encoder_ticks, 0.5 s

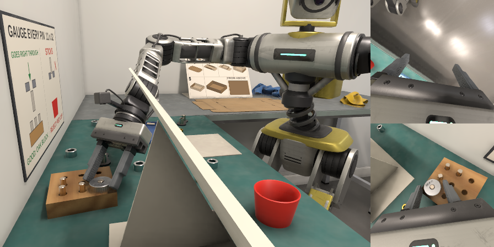R joints 91 28 -111 75 -115 33 45, 662 -107 847, 65 26 -71, 37 -93 0, 52. L joints 38 106 -32 112 105 -92 13, 303 463 960, 0 0 -100, 0 100 0, 110. Torso joints 333. Base. Camera 882 324 1096, -69 -67 -28, -70 71 3
3089,2364,790,2903,734,2428,2564,52,2480,3256,1688,3328,3238,1003,2201,110,333,0,0,2048

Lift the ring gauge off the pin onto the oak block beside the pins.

3101,2368,796,2912,746,2440,2555,32,2480,3257,1687,3328,3239,1004,2201,110,333,0,0,2048
